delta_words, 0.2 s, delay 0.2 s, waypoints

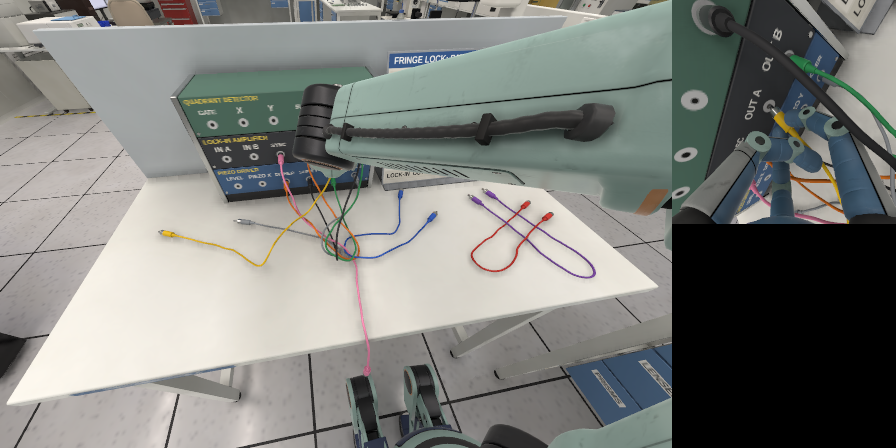R -6 277 442, 1 62 79, -1 79 -62, 18, tips 0 29 108, 11 3 144, -11 2 144. Base. Head -9 49. Camera 1276, 0 75 66, 100 0 0

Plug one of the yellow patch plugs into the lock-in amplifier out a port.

R left 2 away 8 tipaway 0 close 15t500500501i486497493m515498493 B500500500 E499500
